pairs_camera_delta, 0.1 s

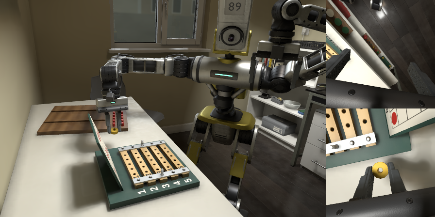R -186 80 891, 5 99 17, -92 11 -38, 27. L 341 -85 737, -4 94 35, 89 19 -40, 110. Base. Camera 486, 4 -94 -35

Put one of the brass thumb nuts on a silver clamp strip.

R: position x=+29 y=+12 z=-28 rotation rx=+0.3 ry=-8.4 rz=-4.2 grip=-27 | L: position x=+0 y=+0 z=+0 | base forward=+0 left=+0 turn_left=+0.0
